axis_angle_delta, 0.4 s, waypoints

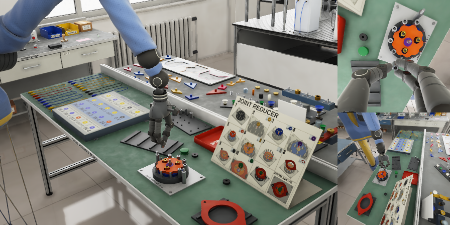R 193 -887 126, -2 0 -100, -95 30 2, 5, tips 0 -14 176, 15 14 177, -15 12 178. Base. Camera -1157 -1422 905, 85 32 -41, 32 -94 -6

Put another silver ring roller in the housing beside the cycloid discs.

position: -2.6 -0.1 -3.0; rotation: 0.04 0.86 0.50 0.6; gripper: 0.3; thumb: 0.0 0.1 0.0; index: 0.0 -0.1 0.0; middle: 0.0 -0.2 -0.1
base: 0.0 0.0 0.0
